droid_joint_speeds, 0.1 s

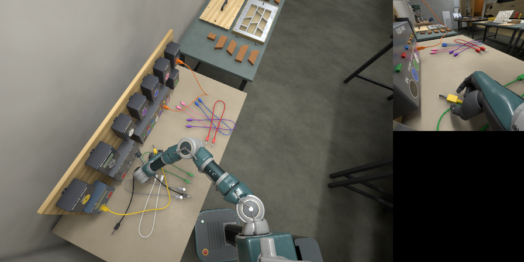R joints 77 56 -117 75 -117 95 23, 446 -539 32, 20 -59 -78, -95 -32 0, 16, tips 15 25 124, 15 69 126, 7 43 74, -10 40 66, -21 39 60. Torso joints 780. Base. Camera 331 -169 1211, -11 -39 -91, -99 9 9

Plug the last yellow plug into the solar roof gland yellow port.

[-0.11, -0.07, 0.01, -0.19, 0.00, -0.15, -0.03, 0.83, 0.000, 0.000, 0.000, 0.000, 0.000, 0.000, 0.000, 0.000, 0.000, 0.000, 0.000, 0.000, 0.000, 0.000, 0.000, 0.000, 0.000, 0.000, 0.00]
